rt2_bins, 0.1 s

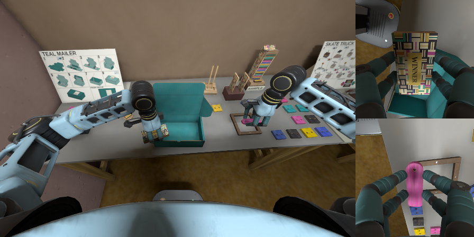R 432 -334 961, 0 0 -100, 100 -3 0, 22, tips 19 -19 130, 19 19 130, -19 19 130, -19 -18 130. L 378 101 942, -1 0 -100, 94 34 0, 52, tips 19 34 131, 19 -34 131, -19 -34 131, -19 34 131. Base. Head 0 54. Camera 126 -1 1406, 58 0 -81, 0 -100 0

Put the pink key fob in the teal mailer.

0 128 128 128 128 128 128 239 128 128 128 128 128 128 128 128 128 128 128 128 140 117 125 128 127 112 171 128 128 128 128 128 128 128 128 128 128 128 128 128 128 128 128 128
